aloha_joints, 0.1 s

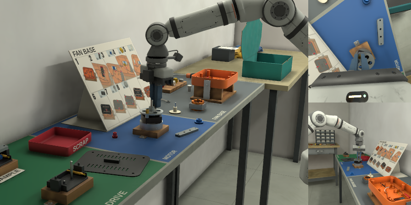R joints -39 43 67 0 71 -44, 571 418 92, 0 0 -100, -99 11 0, 8. Torso joints 362. Camera -414 1533 498, 64 -72 -26, -74 -67 2
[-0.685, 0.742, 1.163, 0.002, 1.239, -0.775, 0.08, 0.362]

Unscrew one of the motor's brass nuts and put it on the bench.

[-0.684, 0.740, 1.165, 0.001, 1.239, -1.276, 0.00, 0.362]
